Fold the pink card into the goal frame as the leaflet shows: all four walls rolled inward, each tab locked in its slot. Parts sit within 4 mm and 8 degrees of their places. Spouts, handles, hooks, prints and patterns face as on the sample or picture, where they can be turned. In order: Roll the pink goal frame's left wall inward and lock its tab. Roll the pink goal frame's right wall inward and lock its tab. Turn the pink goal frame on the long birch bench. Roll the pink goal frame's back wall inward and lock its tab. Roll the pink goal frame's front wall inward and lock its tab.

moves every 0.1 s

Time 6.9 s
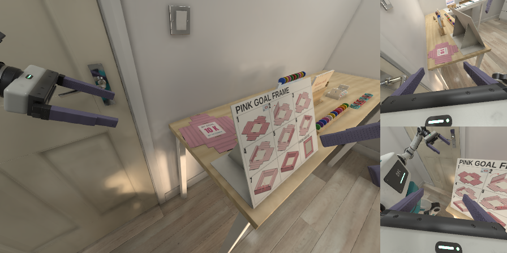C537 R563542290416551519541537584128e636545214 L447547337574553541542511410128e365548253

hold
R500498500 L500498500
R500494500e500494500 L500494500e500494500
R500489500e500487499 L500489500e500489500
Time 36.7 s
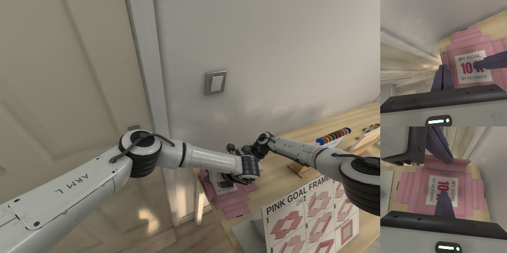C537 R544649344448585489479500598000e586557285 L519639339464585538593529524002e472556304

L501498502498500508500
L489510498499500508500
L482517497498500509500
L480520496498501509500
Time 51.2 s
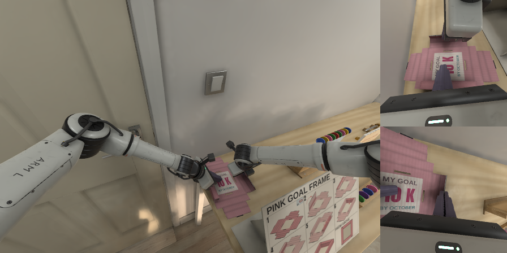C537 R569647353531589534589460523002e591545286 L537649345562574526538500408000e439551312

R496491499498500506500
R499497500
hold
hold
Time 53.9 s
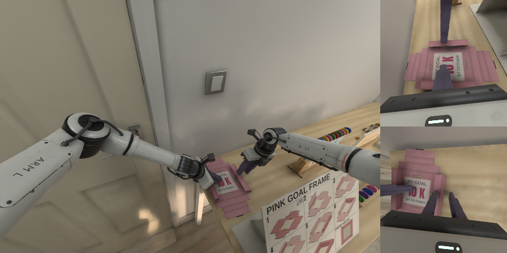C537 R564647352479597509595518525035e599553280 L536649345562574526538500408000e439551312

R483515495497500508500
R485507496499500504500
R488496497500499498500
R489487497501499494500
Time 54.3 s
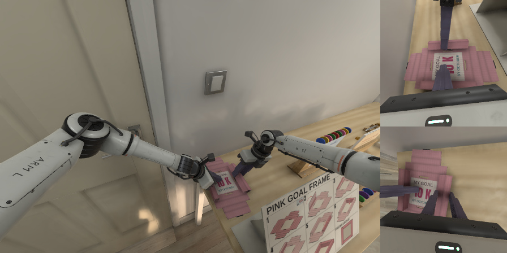C537 R559647350477597508595521525036e599555280 L536649345562574526538500408000e439550312

R482487496502500492497
R480493495503500491500
R491504498
R506512503499500500500
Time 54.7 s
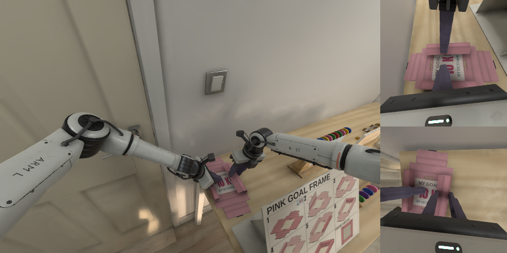C537 R555646350486598511596511525034e598550281 L537649345562574526538500408000e440550312

R510515503500500498500
R507513502502500493500
R503507501
hold
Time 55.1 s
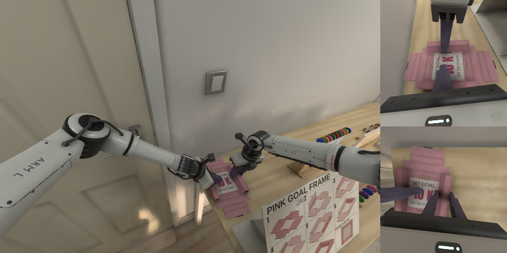C537 R557649350491599513597505526034e596551282 L537649345562574526538500408000e440551312

R503505501500500499500
R503505501500500499490
R503505501500500499490
R503505501500500499490
hold
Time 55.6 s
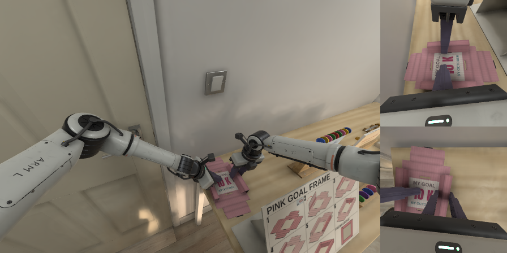C537 R556649350491599512596506526031e596551282 L537649345562574526538500408000e440551312

hold
R505506502500500498490
R505506502500500498490
hold
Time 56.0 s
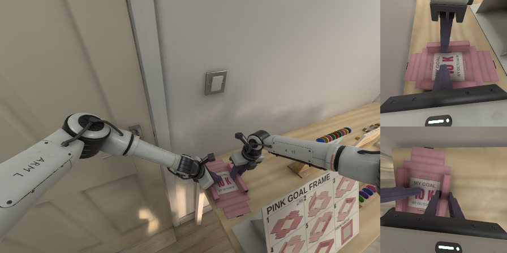C537 R556648350491599512597506525028e596551282 L537649345562574526538500408000e440551312

hold
hold
hold
R503505501500500499492
hold
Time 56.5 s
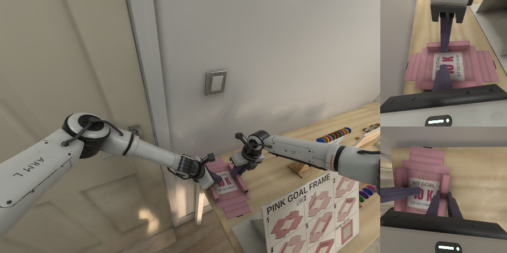C537 R557649350491599512597506525022e596551282 L537649345562574526538500408000e440551312

hold
R501505501501500496500e496495502
R498506500502500492500e490491506
R496506499502500492500e490494506
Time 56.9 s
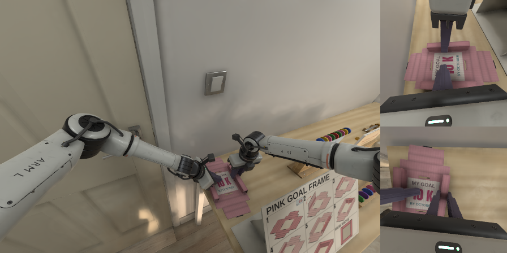C537 R556649350499599514597498525022e594550284 L537649345562574526538500408000e440551312

hold
hold
hold
R497505499500499500514
hold
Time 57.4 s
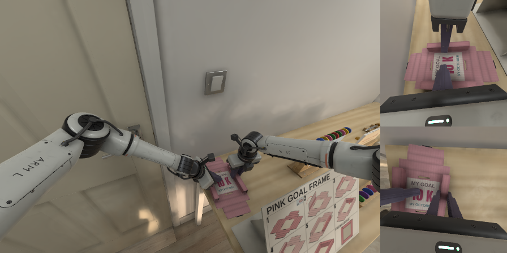C537 R556649350500599515597496525022e593549284 L536649345562574526538500408000e439550312

hold
hold
R500501502500500500500
hold
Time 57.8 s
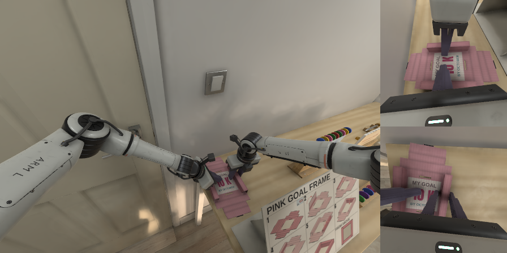C537 R555650350500599515597496526036e593549284 L537649345562574526538500408000e439550312

R501497502
R504489502500501499500
R506482502500501498500
R505482502500500499500
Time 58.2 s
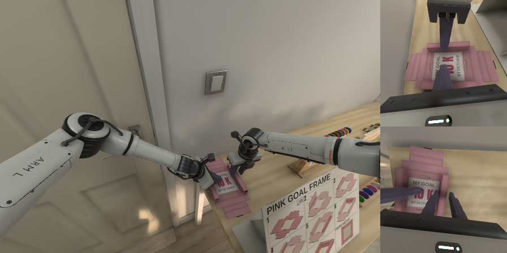C537 R557644350502599515597495525036e594546284 L537649345562574526538500408000e439550312

R507488503
R512496504
R511504503
R505512502
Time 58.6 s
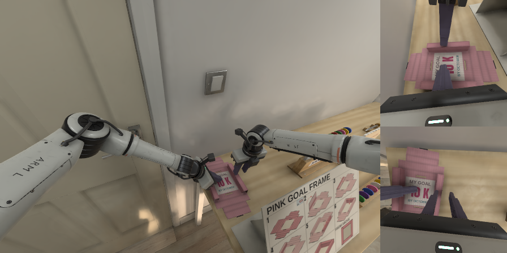C537 R561643351501599515597495525036e596545283 L537649345562574526538500408000e439550312

R501513501
R500508501
hold
hold
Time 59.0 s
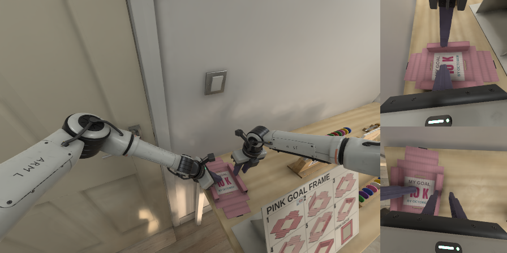C537 R561644351501599515597495525036e596546283 L537649345562574526538500408000e440551313

R500500501500500502504 L499500499498496502534
R498493500501500505500 L498489499498492502500
R492491499505500505500 L496478500498488502500
R486495496508500503500 L492475500499485502500e489494500
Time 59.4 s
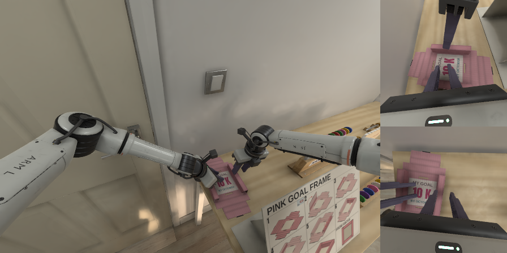C537 R558641350495598519597500525040e599544281 L535642344556577532551499414034e436550312

R488506496508500502500 L485480501499484502500
R493514499506500502500 L479487502498483502500
R498517499503500501500 L475492503498483502500
R500516499501500500478 L474494502499483502500
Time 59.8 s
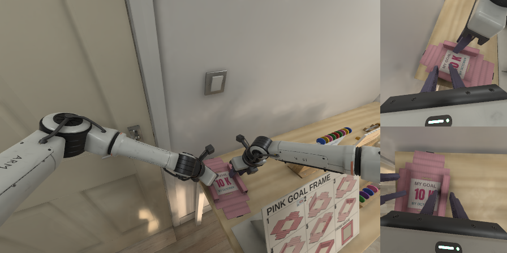C537 R555647349493596526597500525040e601546279 L525637345543579543571499430034e430550311

R500509500 L474497501499483502500e492500499
R500503500 L473499502499483502500
L473499502499483502500
L473500501498483502500
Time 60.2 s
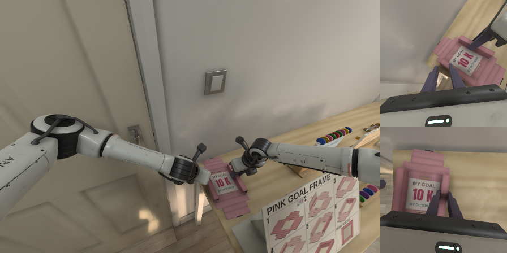C537 R555648349493596526597500525023e601547279 L515636346530581551586500448034e426550311

L473501501498483502500
L472501502499483502500
R500501500500500500493 L472501501499484502500e496500499
R500500500500500500504 L473501500498484502500e498497500
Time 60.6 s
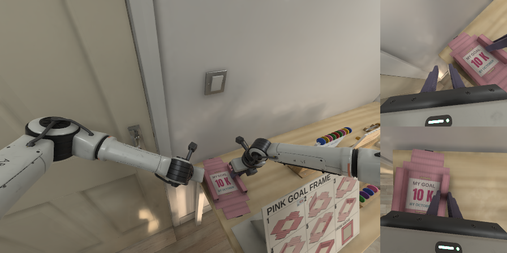C537 R556648349493596526597500525022e601547279 L502636346515582555596502472034e423551310

R500500500 L473500501498483503500
L474500501499484503500
L484500501499491501500
L495501500499497500500
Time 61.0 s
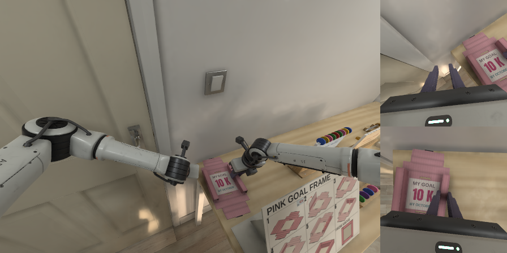C537 R556648349493596526597500525022e601547279 L492636346501584554600504493034e422551309

hold
hold
hold
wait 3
R499500499 L501499499
